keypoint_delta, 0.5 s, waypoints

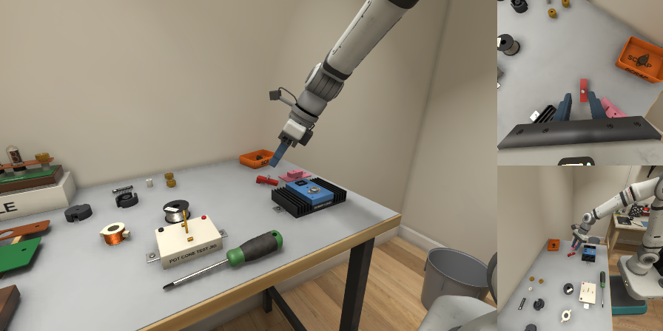R 65 207 600, -47 86 17, 31 -2 95, 32. Base. Camera 1107, -1 35 94, 100 3 0

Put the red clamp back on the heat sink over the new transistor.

R496538507486491512495493509
